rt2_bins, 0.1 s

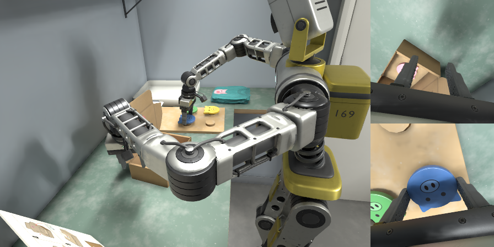R 500 -270 49, 10 -1 -99, 4 100 -1, 82. L 511 244 161, 7 -20 -98, 94 34 0, 50. Base. Camera 142 763 643, 29 -82 -50, -95 -30 -6

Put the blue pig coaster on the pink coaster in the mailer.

0 129 128 131 128 128 128 87 128 128 128 128 128 128 139 128 128 128
